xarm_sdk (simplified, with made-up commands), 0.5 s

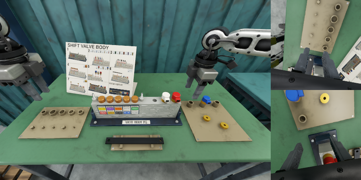R 436 -301 148, 0 1 -100, -99 13 0, 63. L 436 275 201, 1 0 -100, 99 -12 1, 30. Base. Head -8 40. Camera 124 -11 441, 76 -10 -64, -13 -99 0
right.set_servo_cartesian([435.6, -300.6, 148.0, 179.7, 0.3, -97.5])
right.set_gripper_position(489)
left.set_servo_cartesian([436.5, 275.0, 200.9, 179.5, -0.1, 82.9])
left.set_gripper_position(235)
base.move(0.0, 0.0, 0.0)
head.move(-7.7, 39.9)

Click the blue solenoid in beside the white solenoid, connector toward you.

right.set_servo_cartesian([445.3, -401.8, 111.2, 179.8, 0.1, -97.5])
left.set_servo_cartesian([436.4, 275.0, 200.6, 179.5, -0.1, 82.8])
